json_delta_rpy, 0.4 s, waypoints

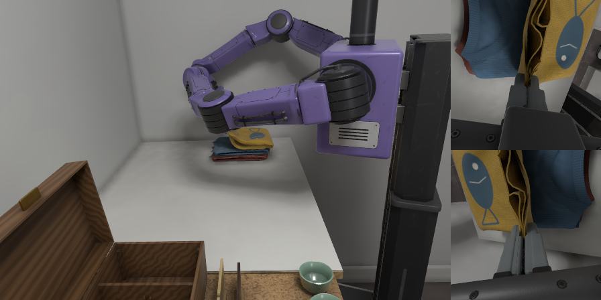R 526 -217 921, -46 -7 -89, 82 34 -46, 7. L 478 -99 921, -38 -27 -89, -83 -33 45, 6. Base. Camera 18 963 1289, 38 -85 -36, -92 -39 -5

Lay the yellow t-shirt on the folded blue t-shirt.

{"right": {"position": {"x": 15.2, "y": 6.2, "z": -28.2}, "rotation": {"roll": 0.0, "pitch": -0.1, "yaw": 0.1}, "grip": 0.06}, "left": {"position": {"x": 15.0, "y": 6.9, "z": -28.2}, "rotation": {"roll": 0.0, "pitch": 0.0, "yaw": 0.1}, "grip": 0.05}, "base": {"forward": -0.1, "left": 0.0, "turn_left": 0.0}}
